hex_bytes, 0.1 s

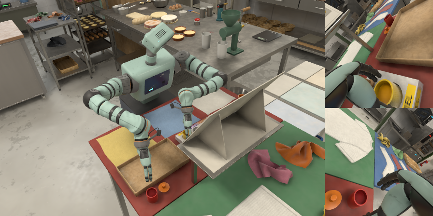R -117 840 631, 0 100 0, 11 0 -99, 66, tips 13 1 105, 18 79 105, 4 79 105. L 68 929 937, 0 100 0, -11 0 99, 64, tips 13 -1 105, 20 -78 106, 5 -77 105. Base. Camera 1828, -4 62 78, 100 7 0

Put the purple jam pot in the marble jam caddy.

8008008008008008002F08008008008008008008008008007DF80B75180080080033C800800800800800800800800800800800800
